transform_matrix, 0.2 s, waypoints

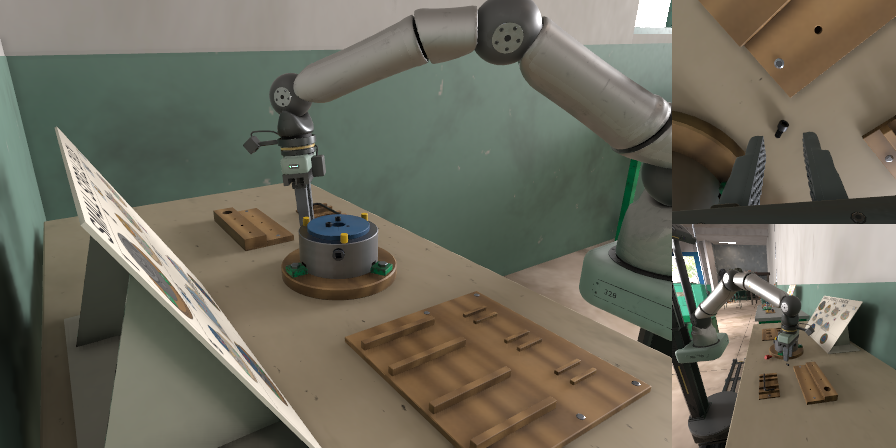R 533 -397 52, -4 10 -99, -58 -81 -6, 29. Camera 905 367 348, -47 -82 -35, -86 50 -2
matrix: 0.814 -0.580 -0.041 0.533 -0.574 -0.813 0.098 -0.397 -0.090 -0.057 -0.994 0.052; gripper: 0.029

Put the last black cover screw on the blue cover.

matrix: 0.549 -0.834 -0.052 0.534 -0.825 -0.551 0.128 -0.399 -0.135 -0.028 -0.990 0.054
